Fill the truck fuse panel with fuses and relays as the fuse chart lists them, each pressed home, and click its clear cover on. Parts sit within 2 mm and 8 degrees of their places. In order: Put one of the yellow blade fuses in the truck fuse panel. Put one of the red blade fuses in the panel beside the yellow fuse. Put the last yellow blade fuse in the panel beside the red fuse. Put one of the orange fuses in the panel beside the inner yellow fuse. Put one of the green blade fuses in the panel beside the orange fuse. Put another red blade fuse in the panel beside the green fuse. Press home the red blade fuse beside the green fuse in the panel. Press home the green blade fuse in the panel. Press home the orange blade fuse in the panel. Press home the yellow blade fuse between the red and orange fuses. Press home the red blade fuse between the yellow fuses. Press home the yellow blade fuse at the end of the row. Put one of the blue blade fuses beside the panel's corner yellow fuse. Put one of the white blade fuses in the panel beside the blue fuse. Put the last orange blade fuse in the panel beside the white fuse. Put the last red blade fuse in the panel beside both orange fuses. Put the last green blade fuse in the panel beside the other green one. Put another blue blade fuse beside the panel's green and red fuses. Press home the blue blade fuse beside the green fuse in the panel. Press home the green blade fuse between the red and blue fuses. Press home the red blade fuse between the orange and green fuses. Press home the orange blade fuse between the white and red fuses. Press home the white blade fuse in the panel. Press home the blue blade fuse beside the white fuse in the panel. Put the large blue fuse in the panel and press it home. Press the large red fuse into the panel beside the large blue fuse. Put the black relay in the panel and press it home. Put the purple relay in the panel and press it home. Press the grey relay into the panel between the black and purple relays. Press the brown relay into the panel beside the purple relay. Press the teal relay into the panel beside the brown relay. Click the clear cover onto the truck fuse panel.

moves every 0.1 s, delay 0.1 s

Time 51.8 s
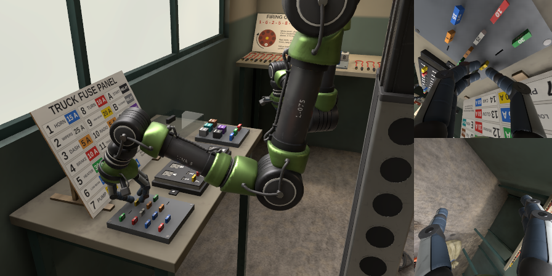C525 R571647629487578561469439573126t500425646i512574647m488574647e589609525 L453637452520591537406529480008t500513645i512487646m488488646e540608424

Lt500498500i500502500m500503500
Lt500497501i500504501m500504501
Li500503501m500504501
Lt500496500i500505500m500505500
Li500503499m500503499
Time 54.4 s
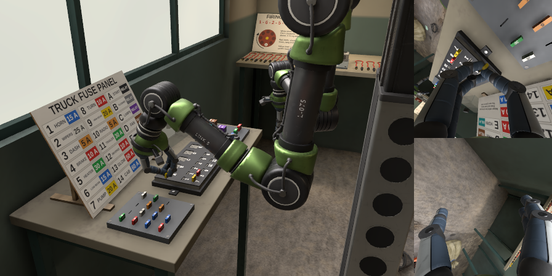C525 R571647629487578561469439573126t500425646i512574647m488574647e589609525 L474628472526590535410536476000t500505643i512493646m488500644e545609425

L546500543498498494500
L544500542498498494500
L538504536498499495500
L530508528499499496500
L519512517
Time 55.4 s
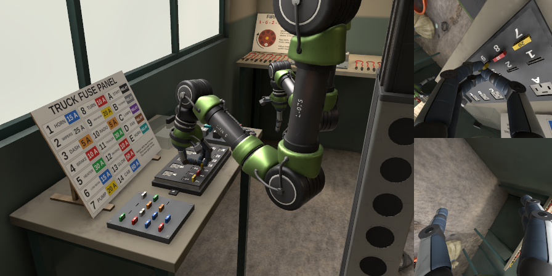C525 R571647629487578561469439573126t500425646i512574647m488574647e589609525 L495633493533588533414543472000t500505643i512493646m488500644e549609424

hold
hold
L500501499499498498500
L500502499499497497500
L500504499499497497500
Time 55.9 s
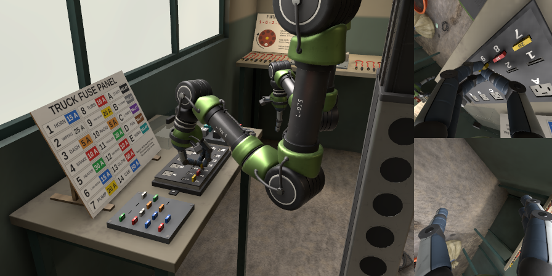C525 R571647629487578561469439573126t500425646i512574647m488574647e589609525 L495633493534588533415544471000t500505644i512493646m488501644e549609424

L501504499500499499500
L502505499502500504500
L502505499504500509500
L501506499505500513500
L500506499505500514500
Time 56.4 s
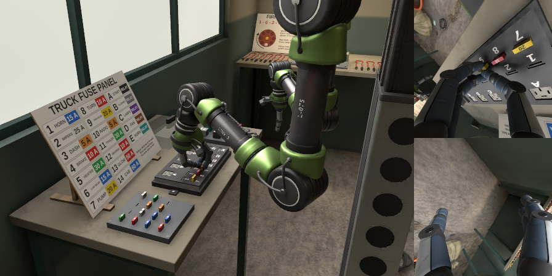C525 R571647629487578561469439573126t500425646i512574647m488574647e589609525 L495635493530589535414541470000t500505644i512493646m488500644e550609422

L500506499504500511500
hold
hold
hold
hold
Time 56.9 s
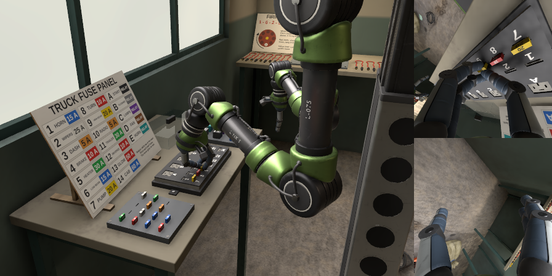C525 R571647629487578561469439573126t500425646i512574647m488574647e589609525 L495635493520590539410532472000t500505644i512492645m488500644e555608417

L501501499502500504500t500492496i500512495m500506497
L502499499503500508500t500501500i500501500m500501500
L502499499504500511500t500501500i500499500m500499500
L502499499504500512500t500502500i500498500m500497500
L502498499504500510500t500503500i500497500m500496500
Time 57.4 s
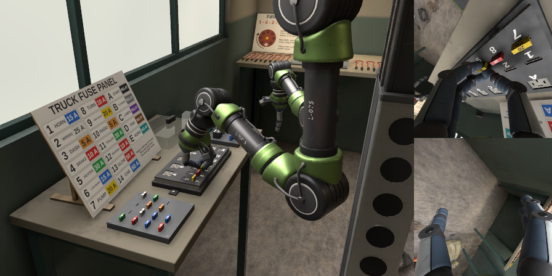C525 R571647629487578561469439573126t500425646i512574647m488574647e589609525 L495635493512590541407525472000t500507644i512491646m488499645e558608413

L502497499503500507500t500506500i500494500m500490500
L501493499502500504500t500506501i500492501m500490502
L500488498t500502501i500497501m500494502
L497483492t500501501i500502500m500497501
L492480485i500504500
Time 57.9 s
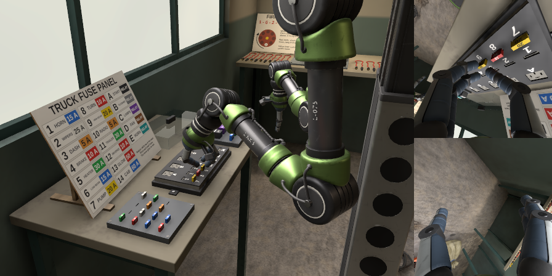C525 R571646629487578561469439573126t500425646i512574647m488574647e589609526 L495632492505590544405518473009t500513645i512484647m488489646e561607409

L485484472499501498500m500499500
L479491461498502497500
L474497451498503496500
L472499447498503496500
L471499444498503496500t500501500
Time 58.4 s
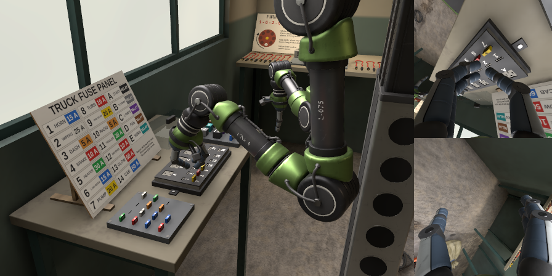C525 R571647629487578561469439573126t500425646i512574647m488574647e589609526 L488628478509590543406521475008t500513645i512488646m488488646e563607412

L470499444498503496500
L470500444497503496500
L471500446497503496500
L474503452497503496500
L479507460498503497500
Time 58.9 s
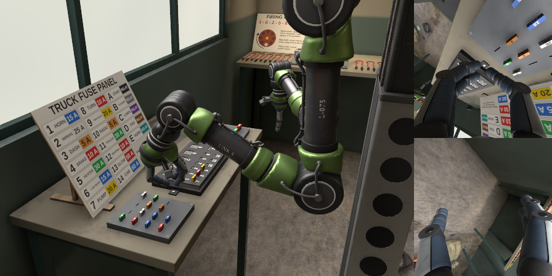C525 R571647629487578561469439573126t500425646i512574647m488574647e589609525 L475628455517590540406527479009t500514645i512488646m488488646e560608420

L486515473
L493521484499501499500
L498522493
L500519497
L500512499
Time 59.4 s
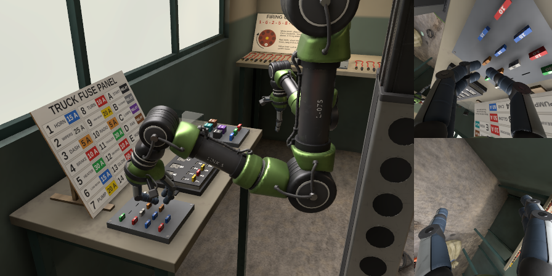C525 R571646629487578561469439573126t500425646i512574647m488574647e589609525 L470635446520590538406529481009t500514645i512488646m488488646e556608422

L500506499
hold
hold
hold
L502501499t500497500i500502500m500502500
L503503499t500496498i500503499m500502499
